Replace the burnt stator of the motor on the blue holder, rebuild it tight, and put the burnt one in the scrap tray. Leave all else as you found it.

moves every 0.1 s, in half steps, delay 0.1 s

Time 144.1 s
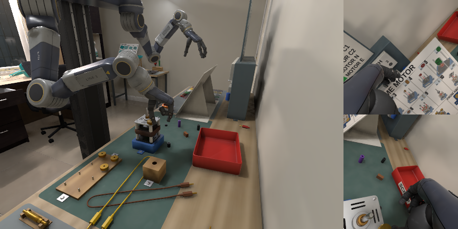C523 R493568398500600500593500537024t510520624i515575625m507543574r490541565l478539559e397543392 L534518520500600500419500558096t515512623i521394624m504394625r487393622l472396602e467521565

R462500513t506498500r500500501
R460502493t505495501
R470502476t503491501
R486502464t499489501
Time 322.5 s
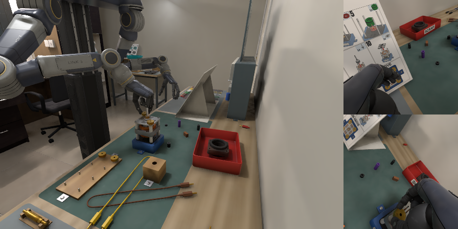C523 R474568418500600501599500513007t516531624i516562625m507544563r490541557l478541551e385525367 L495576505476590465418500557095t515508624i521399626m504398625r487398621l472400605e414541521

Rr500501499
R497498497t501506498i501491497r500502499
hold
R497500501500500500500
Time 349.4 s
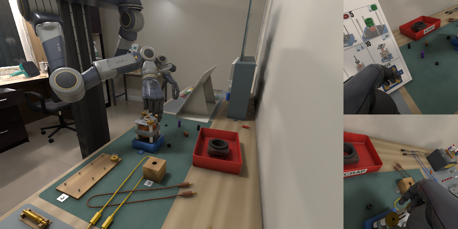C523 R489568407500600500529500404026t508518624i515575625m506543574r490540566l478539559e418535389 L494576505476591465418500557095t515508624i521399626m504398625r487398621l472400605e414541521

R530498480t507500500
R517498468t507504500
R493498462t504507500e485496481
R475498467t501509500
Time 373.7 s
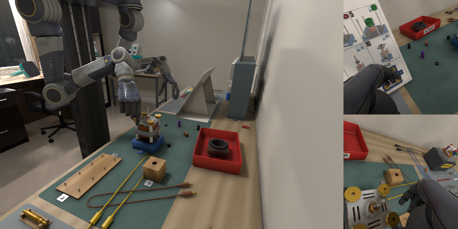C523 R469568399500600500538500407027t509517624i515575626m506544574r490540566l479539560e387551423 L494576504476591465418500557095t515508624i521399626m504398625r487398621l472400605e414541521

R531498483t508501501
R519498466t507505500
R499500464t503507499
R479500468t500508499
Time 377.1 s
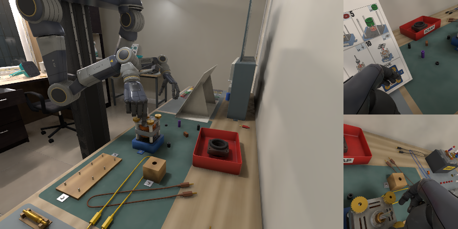C523 R474568397500600500538500408031t516514625i515575626m506544574r490540566l479539560e392550422 L495576505476590465418500557095t515508624i521399626m504398625r487398621l472400605e414541521

R480498464t498508499
R466498470t495507499
R460498481t494503499
R460498508t498498500
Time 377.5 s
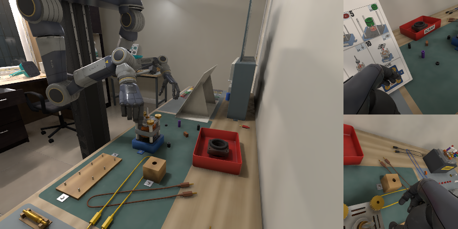C523 R470568390500600500538500407022t515523624i515575626m506544574r490540566l479539560e390550422 L495576504476590465418500557095t515508624i521399626m504398625r487398621l472400605e414541521

R462498532t500496501
R484500549
R506500552
R517498539
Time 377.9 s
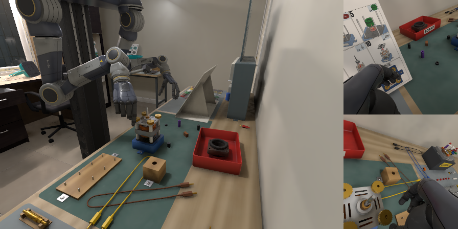C523 R465568398500600500538499407025t515519625i515575626m506544574r490540566l479539560e383550423 L495576505476591465418500557095t515508624i521399626m504398625r487398621l472400605e414541521

R516498522
R510498509
hold
hold
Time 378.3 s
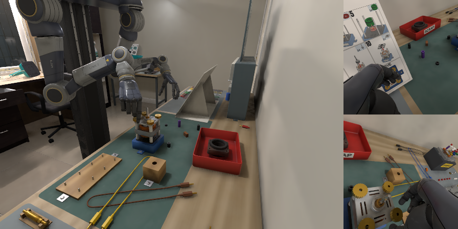C523 R468567402500600500538500407025t515519625i515575626m506544574r490540566l479539560e387551422 L495576505476590465418500557095t515508624i521399626m504398625r487398621l472400605e414541521

hold
R498500499500458500500t500506500i500495500
R498500499500416500500
R496500501500402500500t500506500i500495500
R496498501501406498500t500505500i500495500
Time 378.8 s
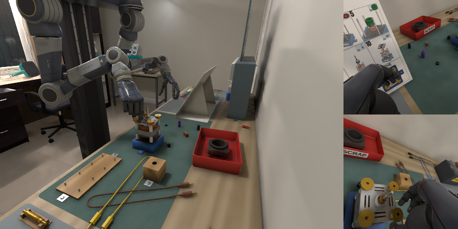C523 R468568402499600500564500423019t515523625i515571626m506544574r490540566l479539560e380550424 L495576505476590465418500557095t515508624i521399626m504398625r487398621l472400605e414541521

R497500501501440496500t500505500i500495500
R499502502499478497500t500505500i500494500
Rt500505500i500494500
R497502501500502500500t501502499i500498499
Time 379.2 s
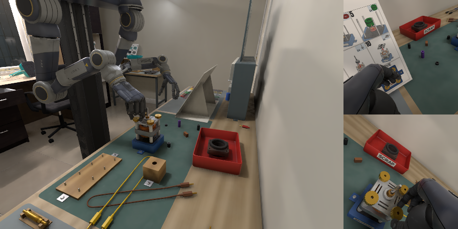C523 R468568402500600500591500459011t515529625i515566626m506544574r490540566l479539560e375550426 L495576504476591465418500557095t515508624i521399626m504398625r487398621l472400605e414541521

Rt501506498i500495498m500500499r500500499l500500499
R498500499500500500500t501510497i501490497m500500497r500500497l500500497
Rt502511497i502488497
R498500499500508500500m500500497r500500497l501500497
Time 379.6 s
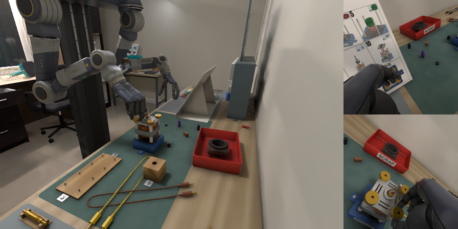C523 R468568402500600500591500458009t514530624i515565625m506544573r490540565l479539559e375549426 L495576505476591465418500557095t515508624i521399626m504398625r487398621l472400605e414541521

R497500501500540500500t502511497m500500497r500500497
R497500501500576500500m500500497l501501498
R499500502500596500500m500500497r500500497l500500498
R500500500500604500500
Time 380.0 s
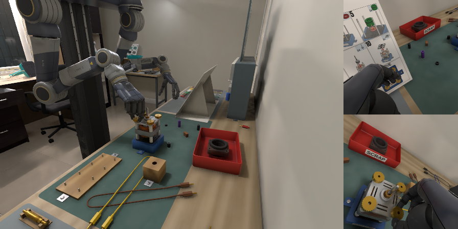C523 R468568402500600500575500434009t514530624i516565626m506544569r490540561l479540555e377550425 L495576505476591465418500557095t515508624i521399626m504398625r487398621l472400605e414541521

R498500499500606500500m500500497r500501497l500500498e591500492
R498500499500604500500
R501498503500580500500t506512497m500500497l500501498
R500498500500548500500e546492519
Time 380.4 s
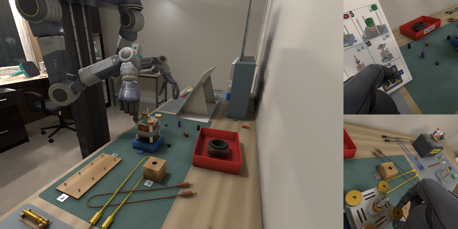C523 R468568402500600500507500400008t512530624i516563625m506544566r491541558l479540553e395550423 L495576505476591465418500557095t515508624i521399626m504398625r487398621l472400605e414541521

R500498500500530500500m500501498r499501499e527494540
R498498499500524500500e524492550
R498498499500524500500t508511497r500501499l500501499e522492549
R497498501500524500500e523488547
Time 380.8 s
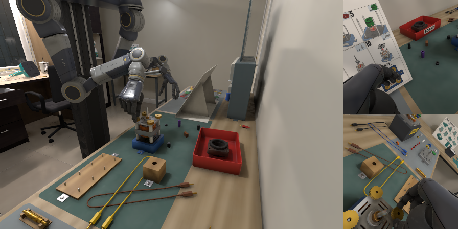C523 R468568402500600499478499402009t511530624i516563625m506545563r490541557l478541552e402548430 L495576505476591465418500557095t515508624i521399626m504398625r487398621l472400605e414541521

R497500501500526500500e524486543
R498500499500526500500t509512497i500490497r499501499e525486540
R497498501500522500500e523488533
hold
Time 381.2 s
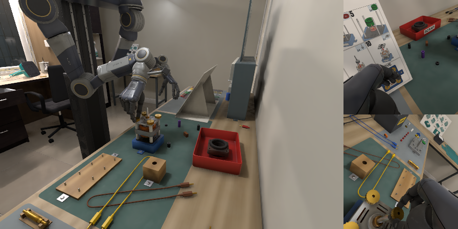C523 R468568402500600499461500408009t512530624i516563625m506545563r490542556l478542551e407546439 L495576505476590465418500557095t515508624i521399626m504398625r487398621l472400605e414541521

hold
Rt507510498i500491498
R497500501500496500500t503504499i500496499e499496510
R497500501500472500500t500499500i500501500e475506505
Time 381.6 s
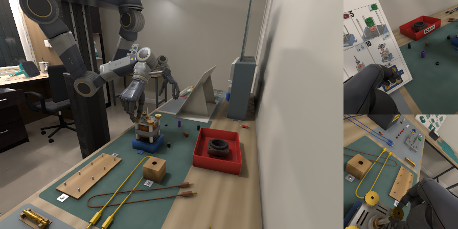C523 R468568402500600499457499410009t513530624i516564625m507545563r490542556l478542551e408545441 L495576505476591465418500557095t515508624i521399626m504398625r487398621l472400605e414541521

R497500501500444500500t500498500i500502500
R496498499500430500500t500497500i501502500
R496498499500428500500t500496500i501503500
R496500499500428500500t501495500i500504500m500499504r500500503l500499503
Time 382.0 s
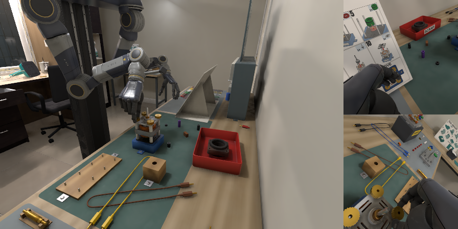C523 R468568402500600499490499400012t513528624i516566626m507545563r490542556l478542551e399548438 L495576505476590465418500557095t515508624i521399626m504398625r487398621l472400605e414541521

R498500499501434498500m500499506r500499503
R497498501501458498500t502497501m500500506r500498507l501498506
Ri499501500m500500506r500500504
Rm500500505r500500504l500500503
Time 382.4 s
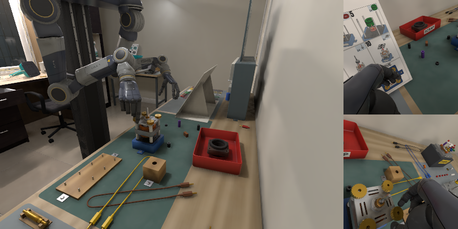C523 R468568402500600499535499406019t514523624i516570626m507544568r490541560l478540555e387550428 L495576504476591465418500557095t515508624i521399626m504398625r487398621l472400605e414541521

Rm500500502l500500502
Rt500506500i500495500m500500502r500499504l501500502
Rt500507500i500494500
R498500499t500507500i500494500r500499502
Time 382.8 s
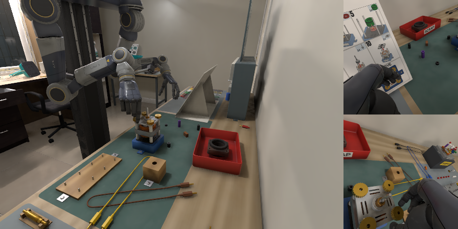C523 R468568402500600499535499407016t515525625i515568626m507544573r490541565l479539559e387550428 L495576505476590465418500557095t515508624i521399626m504398625r487398621l472400605e414541521

Rt500506500i500494500
Rt500502499i500497499
Rt501510497i501489497m500500499r500500499l500500499
Rt502519493i503481493m500500497r500500497l500500497
Rt503525491i504475491
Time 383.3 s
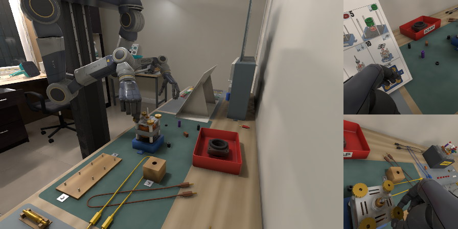C523 R468568402500600499535499406009t514530625i515565626m507544573r490540566l479539559e387550428 L495576505476590465418500557095t515508624i521399626m504398625r487398621l472400605e414541521

R498498499500506500500m500500497r500500497l501500497
R498498499500530500500i504476491m500500497r500500497
R498498499500558500500m500500497l501501498
R497498501500570500500t505525491m500500497r500500497l500501498
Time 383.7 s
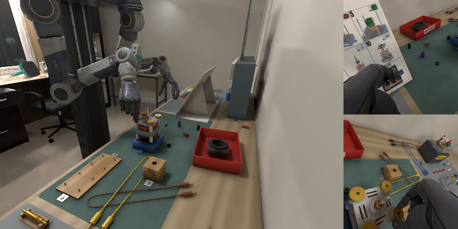C523 R468568402500600500521500402008t512530624i515563625m507544569r490540562l479540555e389550430 L495576505476591465418500557095t515508624i521399626m504398625r487398621l472400605e414541521

R499498502500572500500e568480556
R502498501500572500500t508524491i504478491m500500497r500501497l500500498
R502498501500568500500t511524491m500500497l500501498e568468558
R500498500500542500500
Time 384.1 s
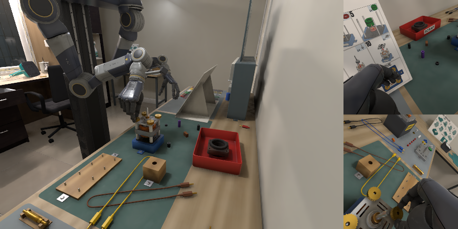C523 R468568402500600499468499405007t508531624i515562625m507544566r490540559l479540553e403547441 L495576505476591465418500557095t515508624i521399626m504398625r487398621l472400605e414541521

Rt513525491m500501498r500501498l500501499
R497498501
hold
Rt510519494i502484494r500501499
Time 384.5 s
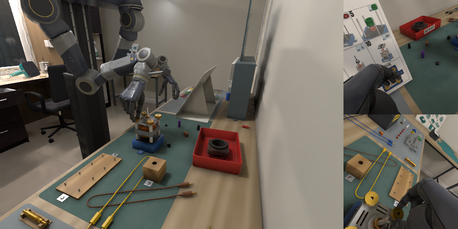C523 R468568402500600499457499410008t509531624i516562625m507545563r490541557l478542551e408544445 L495576505476590465418500557095t515508624i521399626m504398625r487398621l472400605e414541521

Rt503506499i500494499r500501500e503496509
Rt500499500i500501500r500500501
R497498501500502500500t500498500i500502500e504494514
R497494501t500497500i500502500r500499500e505492516
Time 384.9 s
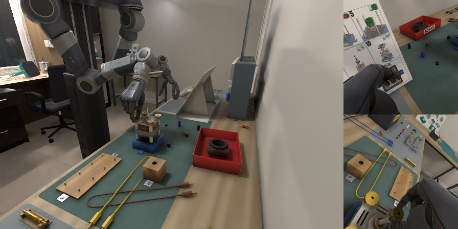C523 R468568402500600499457499410010t508530624i516564626m507545563r490542557l478542551e409543447 L495576505476590465418500557095t515508624i521399626m504398625r487398621l472400605e414541521

R497470501t500496500i500503500e514484528
R496444499t503488500i500512499m500499505r500499504l501498502e525474540
R495426496t505481501i500519500m499500506l500499503e533464547
R492424493500498500500t505485500i500515500m499500506l500498506e536462545
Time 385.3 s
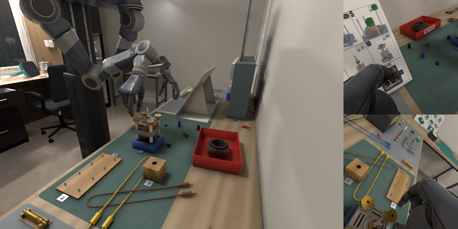C523 R468560402500600500456500410022t510521624i516573625m507544566r490540559l479540553e412540453 L495576505476590465418500557095t515508624i521399626m504398625r487398621l472400605e414541521

R485442482500488500500m500500505r500501504e517474533
R478466470500478500500t502497500m500499504l501499504e496492520
R472482462500470500500m500499503r500500503e482502509
R469490459500468500500m500499502e477508505
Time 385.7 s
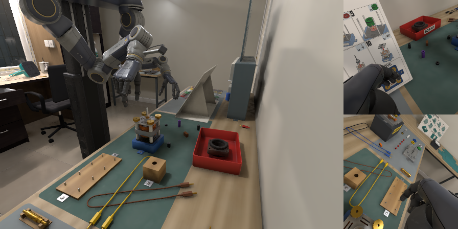C523 R465549397500600500467500406040t514509624i516584625m506544573r490541564l479539558e416534460 L495576505476590465418500557095t515508624i521399626m504398625r487398621l472400605e414541521

R468494456498466499500r500500502l500500501e475516494
R466494455498466499500r500500502
R466492455500466500500
R467492453500468500500
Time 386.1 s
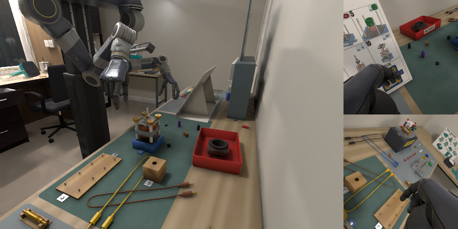C523 R458547388500600500492500400040t515509625i516584625m506543574r490541566l479539560e411537458 L495576505476590465418500557095t515508624i521399626m504398625r487398621l472400605e414541521

R467494453498466499500
R466492455498466499500
R470492463500472500500
R476494469500478500500
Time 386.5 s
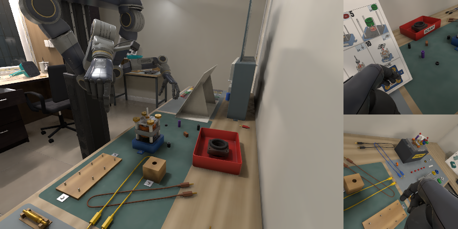C523 R452546378500600500517500401040t515509625i516584625m506543574r490541566l479539560e407542451 L495576505476590465418500557095t515508624i521399626m504398625r487398621l472400605e414541521

R487496483498486499500
hold
hold
hold
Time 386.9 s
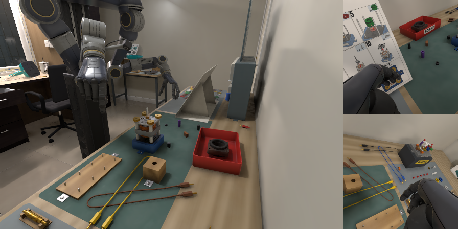C523 R450545375500600499526499403040t515509625i516584625m506543574r490541566l479539560e406543448 L495576505476590465418500557095t515508624i521399626m504398625r487398621l472400605e414541521

R498500499
hold
hold
hold
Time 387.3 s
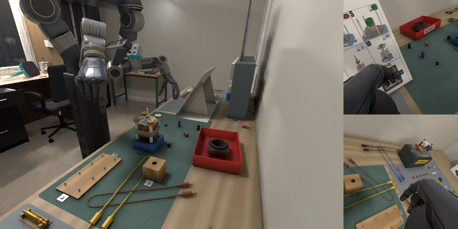C523 R450545375500600499525499403040t515509625i516584625m506543574r490541566l479539560e406543448 L495576505476590465418500557095t515508624i521399626m504398625r487398621l472400605e414541521

hold
hold
hold
hold
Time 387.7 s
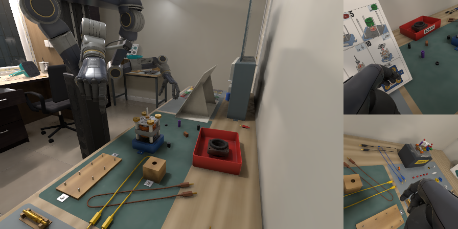C523 R450545375500600499525499403040t515509625i516584625m506543574r490541566l479539560e406543448 L495576505476590465418500557095t515508624i521399626m504398625r487398621l472400605e414541521

done
